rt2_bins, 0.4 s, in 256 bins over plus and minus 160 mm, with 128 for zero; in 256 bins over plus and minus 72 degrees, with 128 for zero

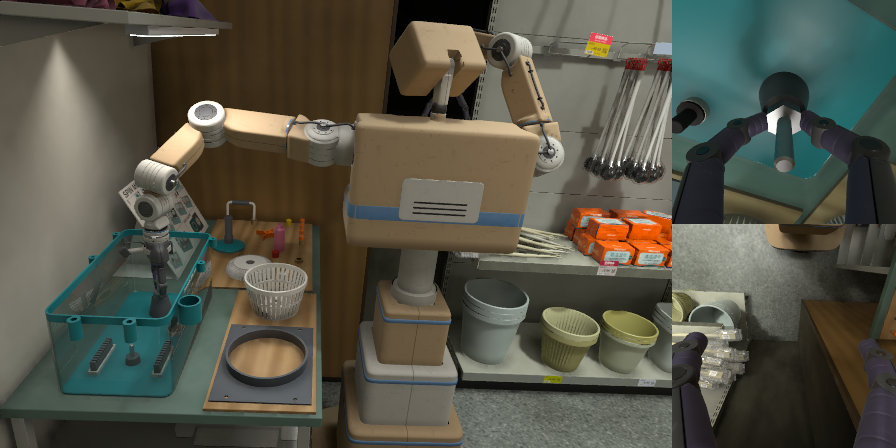R 390 -119 474, 0 0 -100, 0 100 0, 126, tips 0 -74 146, 0 74 147. L -68 677 66, 0 0 -100, 89 46 0, 21, tips 0 19 146, 0 -18 146. Base. Camera -1168 314 711, 93 -6 -37, -4 -100 7

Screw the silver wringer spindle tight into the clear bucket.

0 128 128 128 128 128 128 0 128 128 128 128 128 128 128 129 128 128 129 99 241 128 128 128 128 128 128 128 128 128
